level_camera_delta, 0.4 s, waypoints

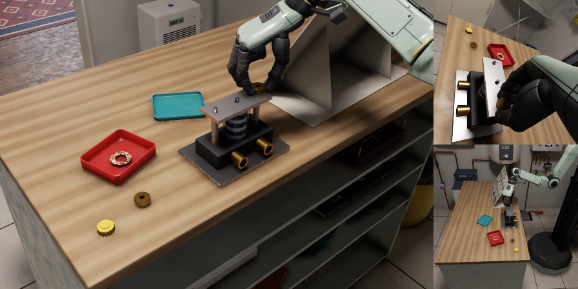R 95 481 807, 1 100 -1, -99 1 -11, 20, tips 19 36 148, 31 74 150, 7 76 149, -13 51 68. Camera 628, 1 62 79, 100 -2 0

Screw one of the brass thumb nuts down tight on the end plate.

R500499501501567500485t502522493i498489497m500491496r500500500
